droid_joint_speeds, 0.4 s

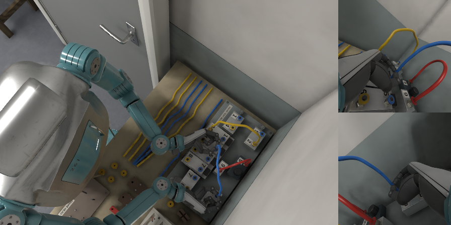R joints 48 2 -86 58 133 56 12, 603 52 98, 71 68 -20, 69 -72 0, 0, tips 18 38 108, 19 54 110, 7 45 62. L joints 10 14 -36 91 114 64 -9, 539 212 99, 96 -16 -21, -16 -99 0, 0, tips 18 -39 108, 19 -55 109, 6 -45 62. Torso joints 361. Base. Camera 456 -43 1406, -10 24 -97, 93 36 -1

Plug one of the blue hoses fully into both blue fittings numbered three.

[0.00, 0.00, 0.00, 0.00, -0.01, 0.00, 0.01, 1.00, 0.001, -0.005, 0.005, 0.000, 0.005, 0.005, 0.000, 0.000, 0.000, 0.00, 0.00, 0.00, 0.00, 0.00, 0.00, 0.00, 1.00, -0.002, 0.005, 0.005, -0.001, -0.003, 0.002, 0.000, 0.000, 0.000, 0.000, 0.000, 0.000, 0.000]
